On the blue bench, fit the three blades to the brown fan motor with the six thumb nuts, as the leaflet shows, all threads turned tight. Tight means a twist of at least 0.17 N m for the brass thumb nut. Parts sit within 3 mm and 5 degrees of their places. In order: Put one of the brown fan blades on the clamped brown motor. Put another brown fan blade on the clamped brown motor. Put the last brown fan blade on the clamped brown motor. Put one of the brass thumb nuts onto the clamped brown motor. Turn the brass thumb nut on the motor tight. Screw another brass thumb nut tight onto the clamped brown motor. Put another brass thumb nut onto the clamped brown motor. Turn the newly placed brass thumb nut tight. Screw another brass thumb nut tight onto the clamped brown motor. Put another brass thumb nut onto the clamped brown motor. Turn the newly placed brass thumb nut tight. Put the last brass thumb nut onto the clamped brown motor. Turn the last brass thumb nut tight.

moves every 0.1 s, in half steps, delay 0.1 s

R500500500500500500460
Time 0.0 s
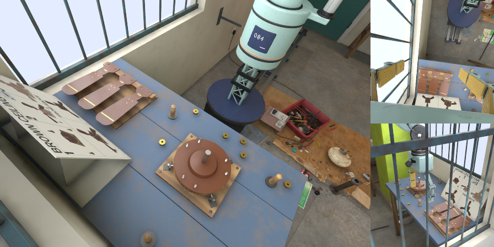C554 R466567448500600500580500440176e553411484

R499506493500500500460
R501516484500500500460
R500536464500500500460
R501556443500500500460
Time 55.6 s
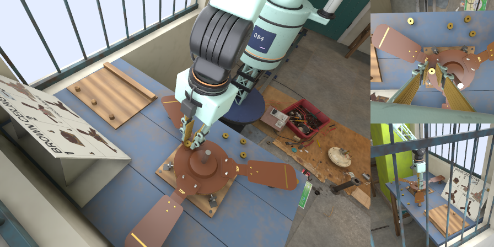C554 R519629330499600500570500428027e564461401

R475500464
R504500476
R531500504
R541502529
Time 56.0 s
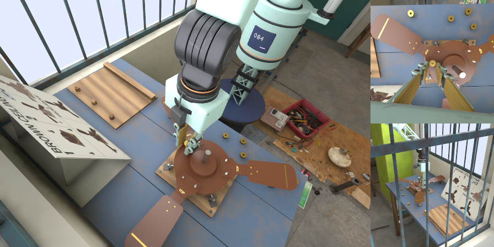C554 R515629325501600501570500428027e561466399

R524500534
R496500524
R468500497
R461500472
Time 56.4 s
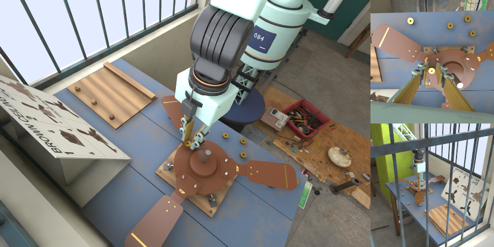C554 R519629330500600499570500429028e563462401

R475500464
R504502476
R531500504
R541500529
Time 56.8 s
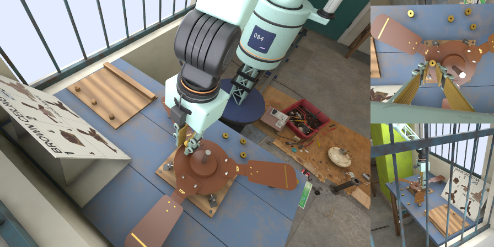C554 R515629324501600501570500428027e561467399

R525500536
R496500524
R469500496
R459500471
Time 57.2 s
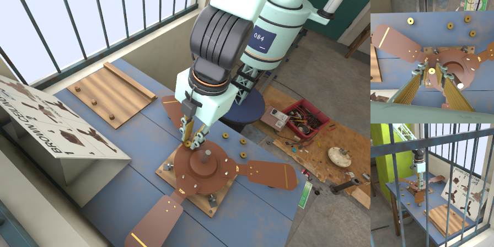C554 R519629330500600499570500429028e563462401

R476500466
R504500476
R531500504
R539500528
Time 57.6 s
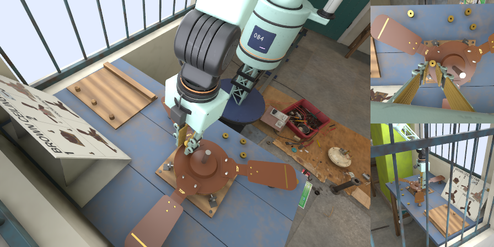C554 R515629325501600501570500428028e562465399

R524500534
R496498524
R470500498
R459500471
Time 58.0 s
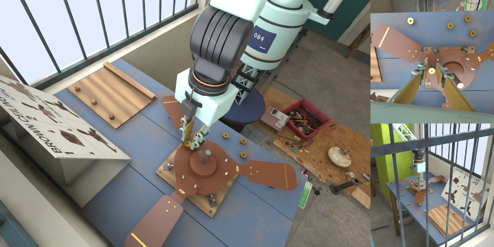C554 R519629330499600500570500428027e564461401

R476500466
R504500476
R531500504
R539500528
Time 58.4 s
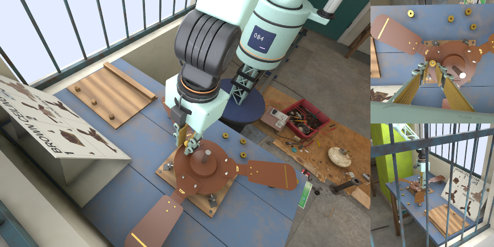C554 R515629325501600501570500428027e561466399

R525500536
R497498525
R469500496
R458500469
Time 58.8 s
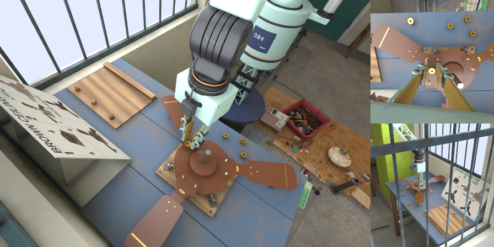C554 R519629330500600499570500429028e563462401

R476500466
R504500476
R531500504
R541502529
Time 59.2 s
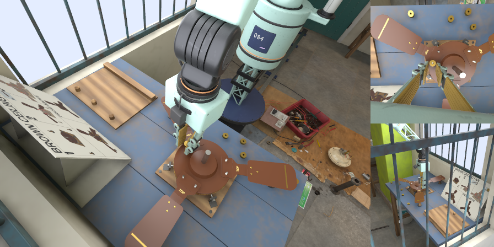C554 R515629324501600501570500428027e561467399

R527500535
R496500524
R468500497
R461500472
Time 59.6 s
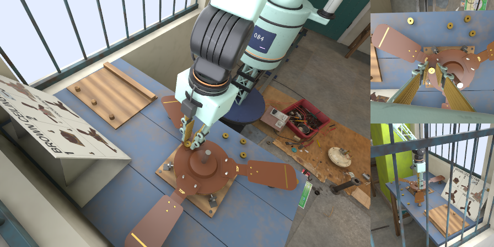C554 R519629330500600499570500429028e563462401

R476500466
R504500476
R531500504
R541500529
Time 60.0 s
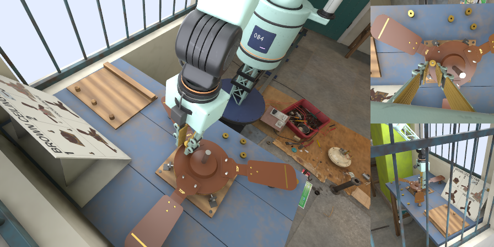C554 R515629325500600501570500428027e562465399

R525500536
R497500525
R468502497
R459500471
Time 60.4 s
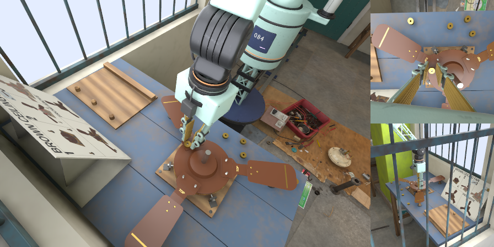C554 R519629330499600499570500428027e564461401

R471502462
R502500473
R517498499
R516500521
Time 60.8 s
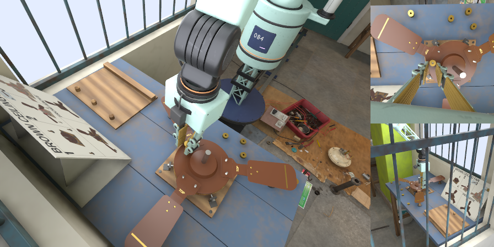C554 R515629324501600500570500428027e561467399

R510500520498502501473
hold
hold
R500500500
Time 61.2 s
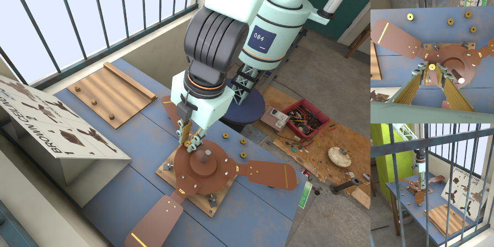C554 R517629327499600500569500428025e563463400

hold
hold
hold
hold
R500500500500526500500
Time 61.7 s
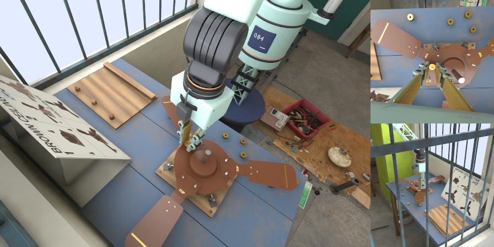C554 R517629327500600500569500428021e563464400

R500500500500552500500
R500500500500554500500
R500500500499544498500
R500500500499528498500
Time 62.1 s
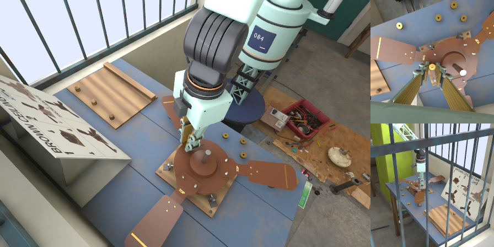C554 R517629327500600500540500409021e563464400

hold
hold
R500500500501502502510
R500500500500502500507
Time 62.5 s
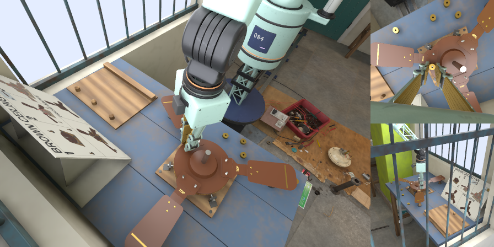C554 R517629327500600500536500407021e563464400

hold
hold
hold
hold
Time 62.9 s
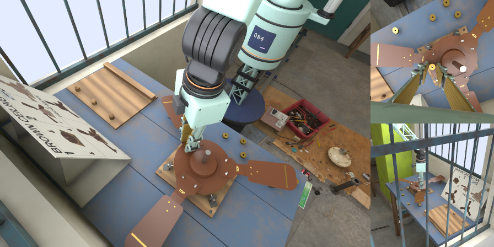C554 R517629327500600499536499407028e562464400

hold
hold
R500486500501494502500
R503474500501486502500
R516466508500472500500
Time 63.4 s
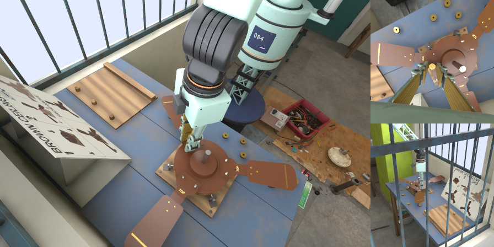C554 R517627327500600500540500408028e563462401

R528472516500458500508
R540482522500446500500
R551496526502436499500
R554506527502432499500
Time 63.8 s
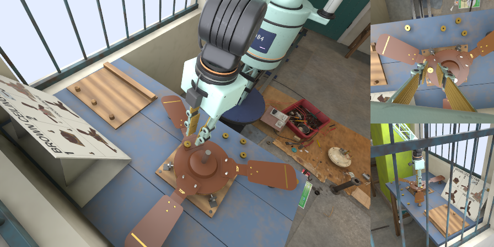C554 R524623331499600499567500426036e567456403

R552508528502432499500
R553512529502432499500
R552516528502432499500
R552516528502432499500
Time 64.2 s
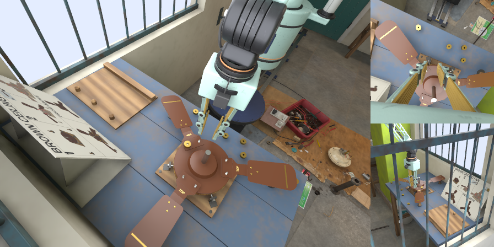C554 R535625337500600499595500469036e572451404

R552516528502432499500
R552518528502432499500
R551518526503434500500
R548522526503438500500
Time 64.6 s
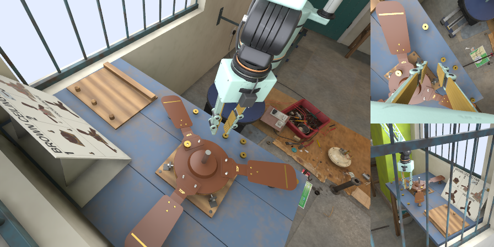C554 R548629344499600499597501526036e579447404

R544524524502442499500
R536530520502452499500
R527534515502466499500
R516532508502482499500
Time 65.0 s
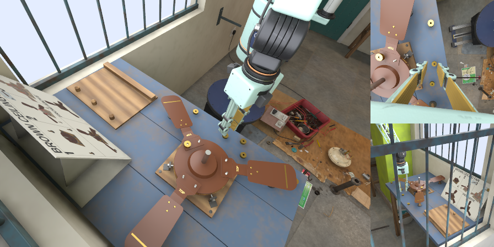C554 R555635348499600499582501557036e581448402

R505524504500494497500
R500512500
hold
hold
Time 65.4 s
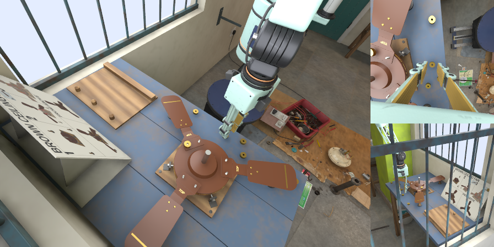C554 R556639348500600500579500561036e581451400

R500500500500500500500
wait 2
R498510501
R498522501
R500530500
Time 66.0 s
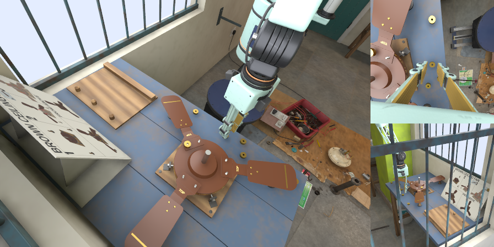C554 R556640348500600500579500561036e580452399

R500530500
R500524500
R500516500
hold
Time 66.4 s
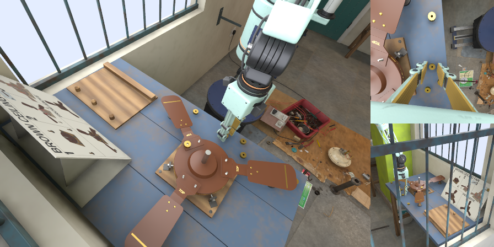C554 R556646348500600500579500561036e579456397

hold
hold
R500500500500500500464
hold
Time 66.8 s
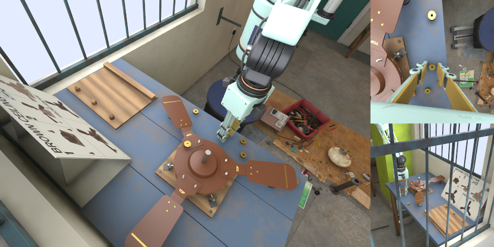C554 R556646348500600500579500561036e579456397

hold
hold
hold
hold
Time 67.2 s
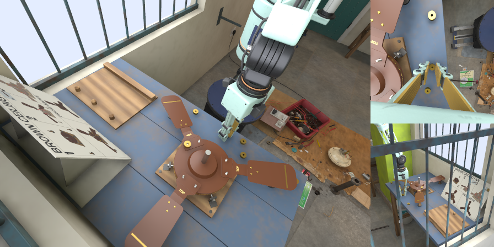C554 R556646348500600500579500561021e579456397

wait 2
R500486500500494500500
R500472500500484500500
R497456500500468500500
R492450496500452500500
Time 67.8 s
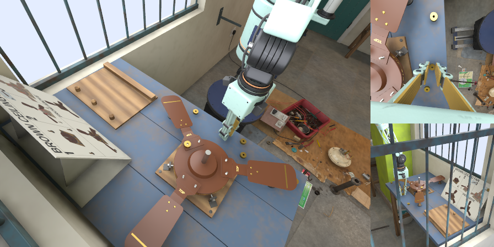C554 R556643348500600499576500565021e580454398

R481450489502440499500
R471454482503434500500
R462464477503430500500
R458468475500430500500
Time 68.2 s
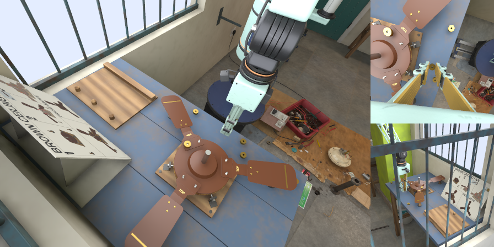C554 R553633346500600500542500591021e580448403

R454474473498430501500
R449480471498430501500
R448484472498430501500
R449486471498432501500
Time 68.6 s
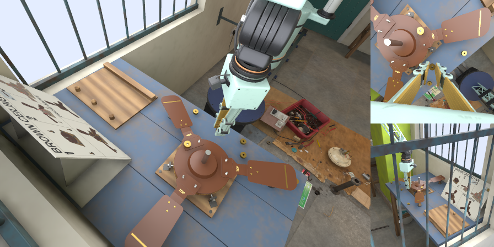C554 R543627341500600500490500599021e576449404

R454488473498436501500
R456490476498444501500
R457494478498456501500
R463498478498468501500
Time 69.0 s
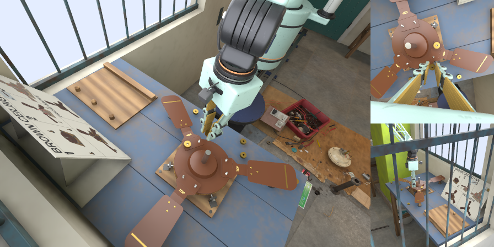C554 R531624334501600501442500581021e570453403

R476510486498482501500
R491516495498492501500
hold
hold
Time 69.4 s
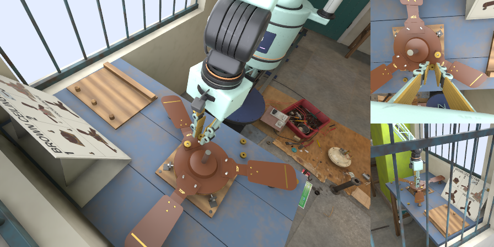C554 R527626332501600500432500573021e568456402

hold
hold
hold
R499506498
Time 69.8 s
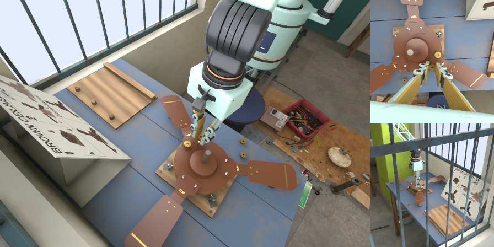C554 R527626332501600500432500574021e568456402

R500510500
R500514500
R500512500
R500512500
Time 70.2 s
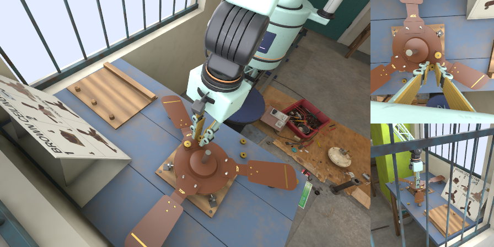C554 R527628332501600500432500574021e568457402

R500508500
R500504500
hold
hold
R501502502500516500500
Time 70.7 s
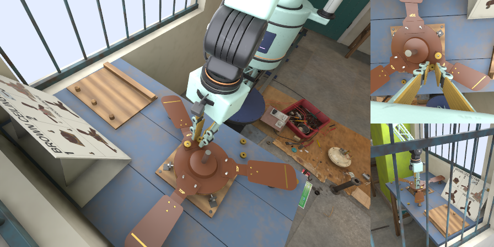C554 R527629332501600500432500574021e567458401

R501502502501534502500
R501502502500556500500
R500502500500574500500
R500502500500582500500
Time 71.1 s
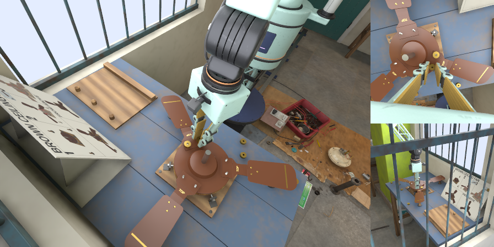C554 R527629332500600499458501591021e568458401

R500502500500582500500
R500502500500584500500
R500502500500584500500
R500502500499582498500
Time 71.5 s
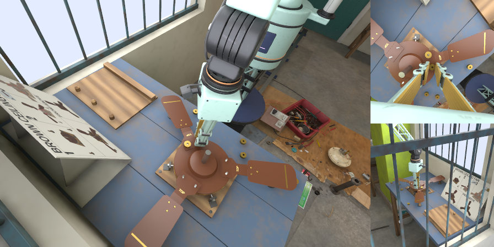C554 R527629332499600500520500598021e568458401

R500502500499582498500
R500502500500582500500
R500502500500582500500
R500502500500582500500
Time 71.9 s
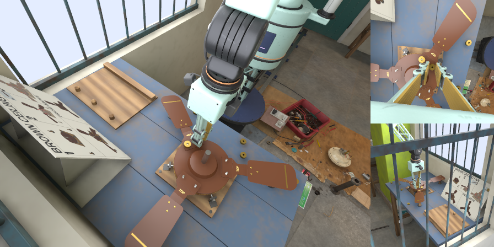C554 R527629332500600500568501574021e568458401

R500502500499572498500
R500502500500554500500
R500502500500534500510
R500502500500514500505
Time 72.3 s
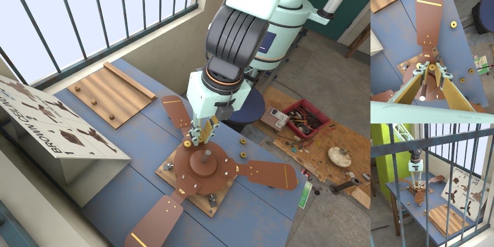C554 R527629332500600500596500527021e568458401

hold
hold
R503500508
R507498522
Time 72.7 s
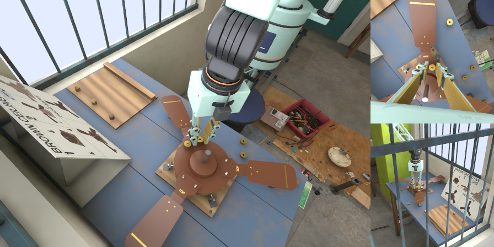C554 R527630332500600500597500523026e568458401

R498498524
R485498514502500499500
R480498500
hold
